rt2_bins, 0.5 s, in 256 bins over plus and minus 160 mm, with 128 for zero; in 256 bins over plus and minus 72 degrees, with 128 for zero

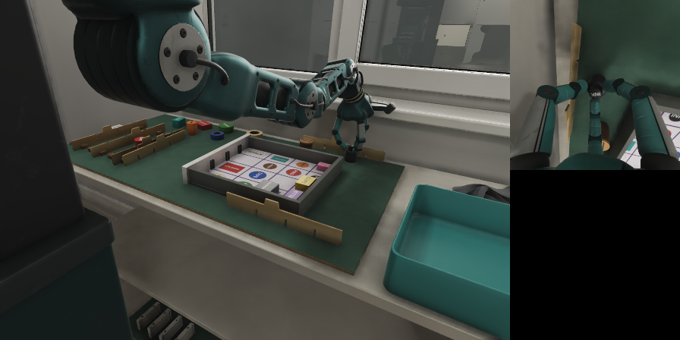R 761 -66 59, 13 -4 -99, -92 36 -13, 28, tips 0 -23 153, 19 11 152, -19 11 152. Base. Camera -161 -275 407, 77 46 -43, 52 -86 1

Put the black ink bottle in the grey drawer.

0 128 128 128 128 128 128 249 128 136 128 123 125 128 133 126 128 128 128 128
